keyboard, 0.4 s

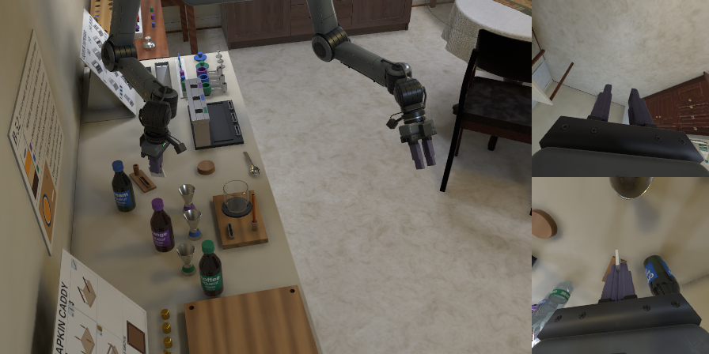R -361 1139 1480, -15 98 12, -35 6 -93, 4. L 432 1096 1418, 23 81 -54, 86 9 50, 32. Base. Camera 1251, -2 62 78, 100 3 0

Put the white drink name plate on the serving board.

R> d67 r33 s58 k4 q34 l4 x4
